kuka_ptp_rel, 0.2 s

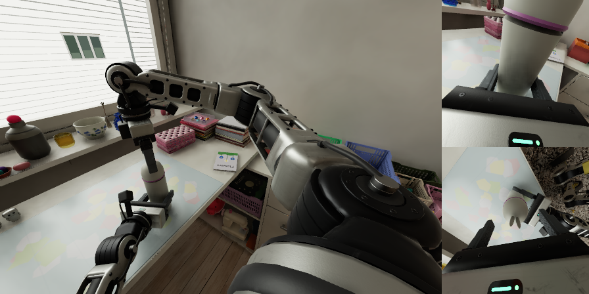R joints 95 50 -81 92 -86 103 156, 475 -265 212, 0 0 -100, -92 40 0, 95. L joints 31 -15 -53 66 -146 19 -18, 480 -275 61, 49 -85 -21, -87 -50 0, 60. Torso joints 327. Camera 92 -73 474, 50 -70 -51, -82 -58 0

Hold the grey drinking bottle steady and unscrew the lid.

R: PTP_REL {A1 -2.03, A2 0.61, A3 -0.63, A4 1.11, A5 -1.26, A6 -2.17, A7 0.21}
R: GRIP(84.0)
L: GRIP(49.9)
